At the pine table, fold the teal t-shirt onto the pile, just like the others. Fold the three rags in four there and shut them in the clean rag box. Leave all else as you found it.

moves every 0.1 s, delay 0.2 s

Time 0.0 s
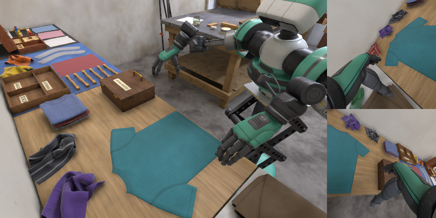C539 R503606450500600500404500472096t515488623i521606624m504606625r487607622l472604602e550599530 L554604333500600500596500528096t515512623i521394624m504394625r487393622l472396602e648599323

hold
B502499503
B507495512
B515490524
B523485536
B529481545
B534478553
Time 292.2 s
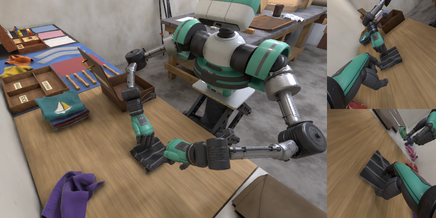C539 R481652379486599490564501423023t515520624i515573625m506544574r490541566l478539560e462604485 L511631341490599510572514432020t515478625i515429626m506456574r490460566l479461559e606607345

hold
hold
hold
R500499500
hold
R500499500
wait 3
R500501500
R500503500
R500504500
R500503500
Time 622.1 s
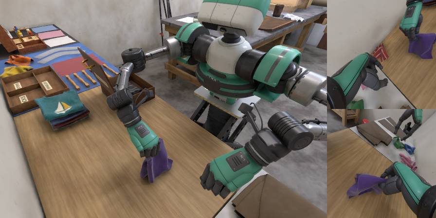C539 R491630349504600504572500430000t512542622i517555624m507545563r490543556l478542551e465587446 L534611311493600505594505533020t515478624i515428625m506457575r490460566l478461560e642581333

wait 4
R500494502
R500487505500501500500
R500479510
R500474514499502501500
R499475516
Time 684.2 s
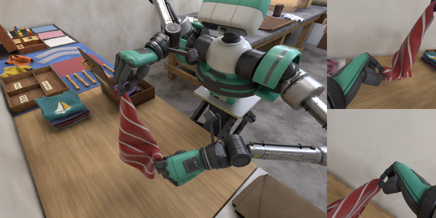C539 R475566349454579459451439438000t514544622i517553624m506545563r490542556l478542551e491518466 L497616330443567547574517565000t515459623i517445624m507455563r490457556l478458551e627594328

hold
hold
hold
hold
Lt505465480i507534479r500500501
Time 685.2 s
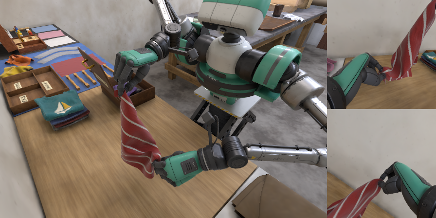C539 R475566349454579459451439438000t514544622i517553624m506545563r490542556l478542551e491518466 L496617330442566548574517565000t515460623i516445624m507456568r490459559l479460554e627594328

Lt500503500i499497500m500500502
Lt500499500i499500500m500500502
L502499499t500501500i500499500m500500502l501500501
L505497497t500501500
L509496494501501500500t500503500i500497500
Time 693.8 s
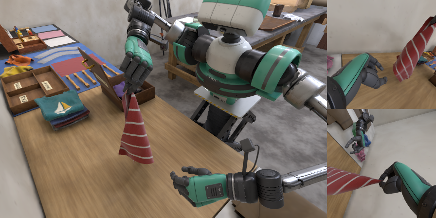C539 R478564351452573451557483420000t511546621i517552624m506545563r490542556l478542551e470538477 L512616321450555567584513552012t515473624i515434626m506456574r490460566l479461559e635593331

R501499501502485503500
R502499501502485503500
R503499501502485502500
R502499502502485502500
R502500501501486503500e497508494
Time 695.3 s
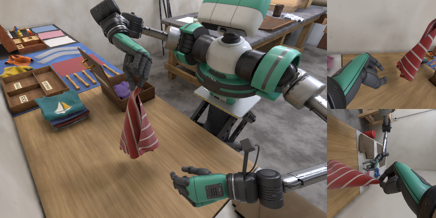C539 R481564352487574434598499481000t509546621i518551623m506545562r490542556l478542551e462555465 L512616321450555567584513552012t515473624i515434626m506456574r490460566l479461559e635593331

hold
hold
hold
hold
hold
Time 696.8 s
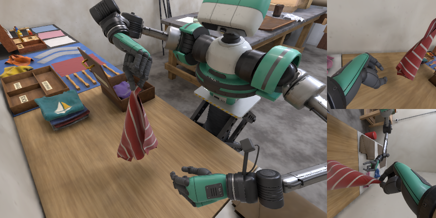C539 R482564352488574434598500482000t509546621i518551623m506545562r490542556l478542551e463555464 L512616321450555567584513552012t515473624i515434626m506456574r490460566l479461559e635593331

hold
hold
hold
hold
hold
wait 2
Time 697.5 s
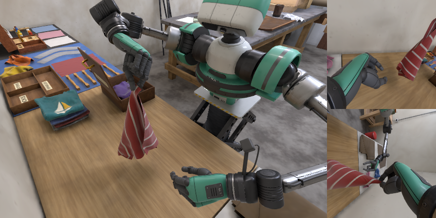C539 R482564352488574434598500482000t509546621i518551623m506545562r490542556l478542551e463555464 L512616321450555567584513552012t515473624i515434626m506456574r490460566l479461559e635593331

hold
hold
hold
hold
hold
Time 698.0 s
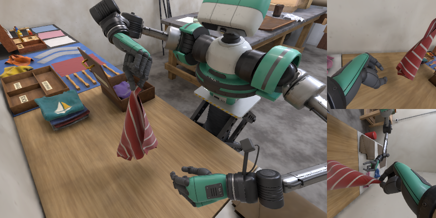C539 R482564352488574434598500482000t509546621i518551623m506545562r490542556l478542551e463555464 L512616321450555567584513552012t515473624i515434626m506456574r490460566l479461559e635593331

hold
hold
hold
Lt500499500i500501500
L497499501501502499500
L492499503503505498500
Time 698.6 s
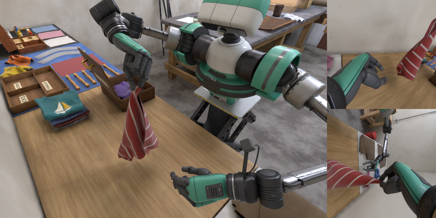C539 R482564352488574434598500482000t509546621i518551623m506545562r490542556l478542551e463555464 L512616321450555567584513552012t515473624i515434626m506456574r490460566l479461559e635593331

L487498505504507497500
L484498505505509496500t500499500e472509493
L482498506505510495500
L482498506505510495500i500501500
L482499506505510495500
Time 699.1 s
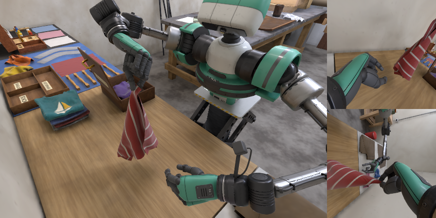C539 R482564352488574434598500482000t509546621i518551623m506545562r490542556l478542551e463555464 L508615323459552575589507544011t515471624i515435626m506456574r490460566l479461559e627597328

L482498506505510496500
L482497506504510496500
L482498507504509495500t500499500
L482498507505509495500
L482498507505510495500i500501500
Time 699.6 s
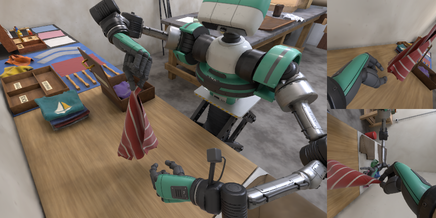C539 R482564352488574434598500482000t509546621i518551623m506545562r490542556l478542551e463555464 L498614326478547586596496527010t515471624i515436626m506456574r490460566l479461559e608601326

L482498506505510495500
L482498506505509496500
L485498505504508497500
L490498504502506497500
L495499503
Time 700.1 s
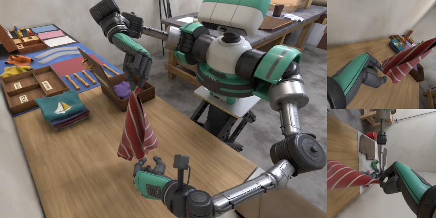C539 R482564352488574434598500482000t509546621i518551623m506545562r490542556l478542551e463555464 L489613330498539592599485508008t515470624i516437626m506456574r490460566l479461559e588600327

hold
hold
hold
L500501502
L499502505
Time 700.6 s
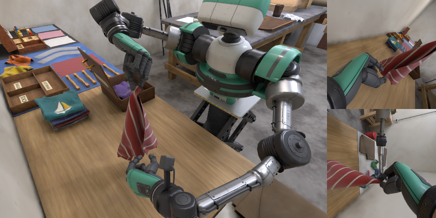C539 R482564352488574434598500482000t509546621i518551623m506545562r490542556l478542551e463555464 L487613331504537593598483503008t515470624i516437626m506456574r490460566l479461559e581598329

L499503507
L499505509501500500500
L499506511
L499505511
L500504511
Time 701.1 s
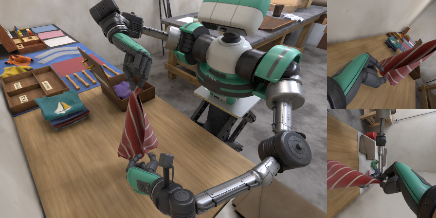C539 R482564352488574434598500482000t509546621i518551623m506545562r490542556l478542551e463555464 L486615334504537593598483502008t515470624i516437626m506456574r490460566l479461559e582600329

L500504511
L501504511e506502498
L501504511e507501498
L501503509
L501502506
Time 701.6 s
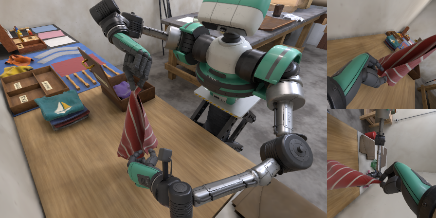C539 R482564352488574434598500482000t509546621i518551623m506545562r490542556l478542551e463555464 L486617340504536593598483503008t515470624i516437626m506456574r490460566l479461559e584602329

L501501503
hold
hold
L500500501t500499500i500502500
L500500502t500497500i500503500
L500500503t500496499i500505499
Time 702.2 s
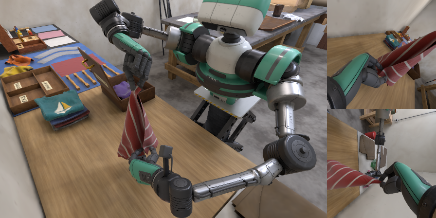C539 R482564352488574434598500482000t509546621i518551623m506545562r490542556l478542551e463555464 L486618342504536593598483503008t515470624i516437626m506456574r490460566l479461559e586603329

L500500502t501489497i502511497m500500498r500500498l500500498
Lt500499500i500499500m500501500r500500501l500500501
L501500500i499496501m500500501r500500501
Li499497501l500500501
Lt500494498i501509498m500500499r500500499l500500499
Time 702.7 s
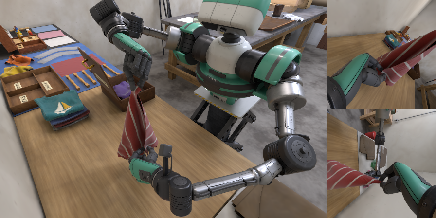C539 R482564352488574434598500482000t509546621i518551623m506545562r490542556l478542551e463555464 L486619343504536593598483503000t516462623i517445624m506456573r490460565l479461558e586603329

Lt500499500i500501500m500501500r499500500l500501500
Lt500496499i500503499l501500500
Lt501488496i502509496m500500498r500500498l500500498
Lt502479492i503519491m500500497r500500497l501500497
Lt503475489i505523488m500500497l501500497
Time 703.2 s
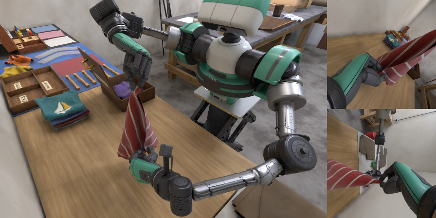C539 R482564352488574434598500482000t509546621i518551623m506545562r490542556l478542551e463555464 L486619343504536593598483503000t515463623i516445625m506457574r490460566l479461559e586603329

Lt505464479i504535477m500500497r500500497l501499497
Lt508466479i502534476m500500497r500500497
Lt510467479i506534475m500500497r500500497l500500498
Ri507471478 Li507535475m500500497r500499497l500500498
Rt511519489i502492495r500501500 Lt511467479m500500497l500500498
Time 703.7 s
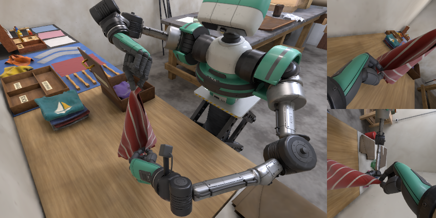C539 R482564352488574434598500482000t507549619i518545621m506545562r490542556l478542551e463555464 L486619343504536593598483503000t510454621i518449623m506457569r490460561l479460555e586603329

Rt510518490i501494497 Lm500500497r500499497l500499498
Rt506482511i495524515m500497512r500498510l501497508 Lm500500497
Ri495522513r500497510 Lt512466478m500499498r500499498l500499499
Rt505486507 Lm500499498l500499499
Rl500500502 Lm500499499r500499499
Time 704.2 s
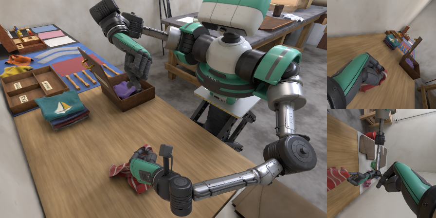C539 R482564352488574434598500482000t510557617i520533617m506546564r490542559l479541553e463555464 L486619343504536593598483503000t509454620i518450623m506457565r490459557l478459552e586603329

Ri498511504 Lm500499499r500499499
Rt507492504
Rt506493504i499510504
Rt506497502i500506502r500500499
Rt506493503i500509504m500499499r500500498l500500499
Rr500500499
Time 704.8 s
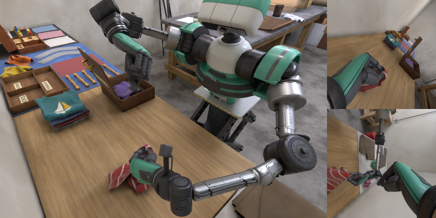C539 R482564352488574434598500482000t507550621i518541622m506544574r490540566l479539559e463555464 L486619343504536593598483503000t509454620i518450623m506455563r490457556l478458551e586603329

Rm500499500
Rm500500501r500500501l500500501
Rt505495502
Ri500507503
hold
Rt504495502
Rt504500500i501503501m500500499r500500499l501500499
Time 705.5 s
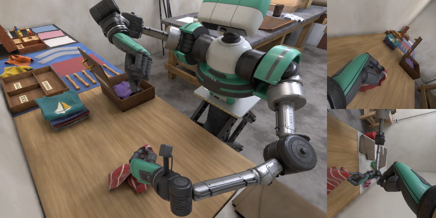C539 R482564352488574434598500482000t508548622i519544623m506544574r490540566l478539560e463555464 L486619343504536593598483503000t509454620i518450623m506455563r490457556l478458551e586603329

R500500501501501500500i502503501m500500497r500500497l501500498 L500498500499500500500t511471483i506531480
R499502503502504499500t504499500l501500497 L501495499497501501500t510476488i505526485
R498504506503508498500t503498501l500500498 L502492498494501501500t509479490i504522488
R497505509505511497500t502494502i500506503m500500501r500500501l500500501 L503488497491501501500t509481492i504520490
R497506510506514496500t502489502i500511503m500500502r500500502 L503485496489502502500t509483493i504519491
R497507510506515495500t502488502i500512503m500500503r500500502l500500502 L503484496489502502500t509484493i504517491
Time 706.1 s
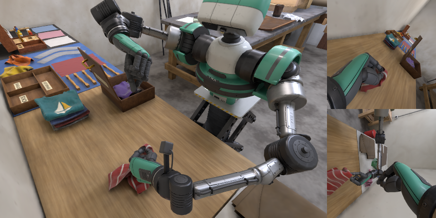C539 R481565353485576437597499476000t509549621i521544623m506544571r490540563l479539557e462554466 L486617343504541591599484502000t509454621i517450623m506455563r490457556l478458551e587602328

R496508510506514496500r500500502l500500502 L503485496489502502500t509484494i503517492
R496507510506514496500t502495501i499505501l500500501e502492511 L503485496489502502500t509485494i503516492
R496507510507514496500e503491511 L503485496489503502500
R496507510507514496500t502499500i498502499e503492510 L503485497489502501500
R496508510506514496500t501498500e503492508 L503486497489502501500t508486495i502515493
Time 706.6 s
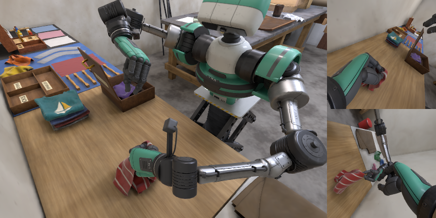C539 R478569359477584451588496452000t511536624i520557626m506544574r490540566l479539560e463552472 L488610340506558581599487502000t509454621i518450624m506455563r490457556l478458551e588595326

R496507510506515496500t501499500 L503485496489502502500
R496507510506515496500t501498500i498502500 L503485496488502502500
R496507510507514496500 L503485496488502502500
R496506509506512496500i498501500 L502486497490502502500
R496505507504510497500 L502489498492502501500
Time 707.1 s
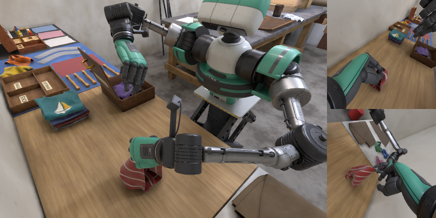C539 R476573365472591468571497430002t513534624i518559625m506544574r490540566l479539560e464548477 L490603337507574567599489501000t508454622i517450624m506455563r490457556l478458551e588589325

R498504505503507498500t501500501i499500500 L502493499495501501500
hold
hold
hold
hold
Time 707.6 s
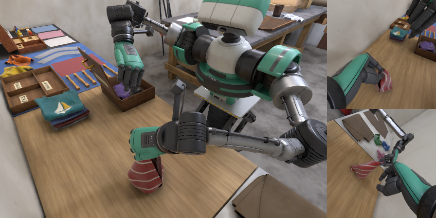C539 R474576368473594479560499420004t514533625i516560626m506544574r490540566l479539560e465546479 L491598336507582557600492500000t508454622i517450624m506455563r490457556l478458551e589585324

hold
R499502501500503498500 L501497499498501500500
R498505502500505496500 L502494498495501501500
R496509504500508494500 L502490497492501501500
R496511504500511492500t501499500i500501500e500501508 L503488497490501502500
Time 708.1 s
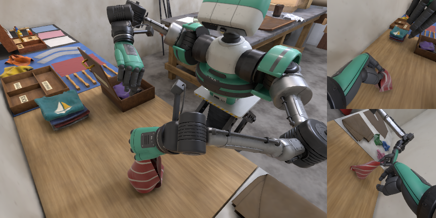C539 R474576368473594480558499419003t515533625i516560626m506544574r490540566l479539560e465546479 L491598336507582557600492499000t508454622i517450624m506455563r490457556l478458551e588585324

R496511504500512490500 L503486497489502502500
R496511504499512490500t500499500 L504487497490502502500
R497512503499512491500 L503487497490502502500
R497512503500513491500t500499500i500501500 L503488496489501502500e504488499
R497511502500513491500 L503488496489501502500
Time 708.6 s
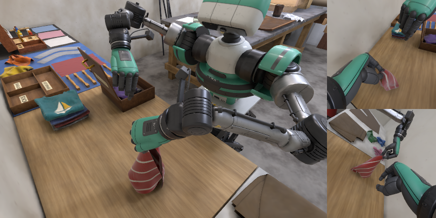C539 R472582370485597484542491409005t515533625i516561625m506544574r490540566l479539560e464548483 L492592333506591542600494498000t508454622i517450624m506455563r490457556l478458551e589581324

R497512502500512491500i499501500 L504488497489502502500
R498512502499512490500i499501500 L504489498490502502500
R498512502499512490500t500499500i500502500 L503489498490501502500
R498511502500512491500e501500506 L503489498489501502500
R498510501500512491500t500499500e502497505 L503489498489502502500
